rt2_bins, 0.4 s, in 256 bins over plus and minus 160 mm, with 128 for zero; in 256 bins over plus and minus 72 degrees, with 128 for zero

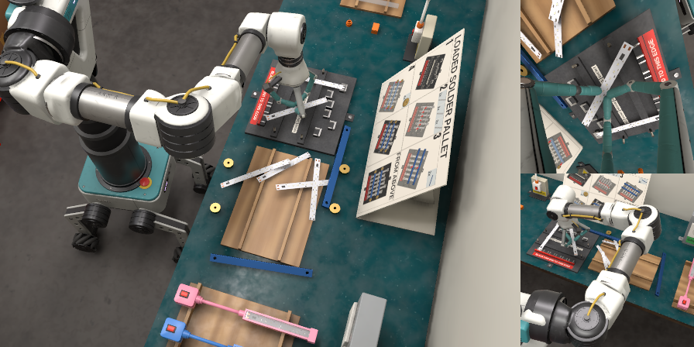R 599 17 36, 9 -6 -99, -38 92 -9, 7, tips 0 -17 167, 5 3 167, -6 4 167. Base. Camera 674 -793 1253, -10 45 -89, 99 15 -4

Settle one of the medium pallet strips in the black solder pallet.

0 133 163 110 131 135 89 255 128 128 128 128 128 128 128 128 128 128 128 128
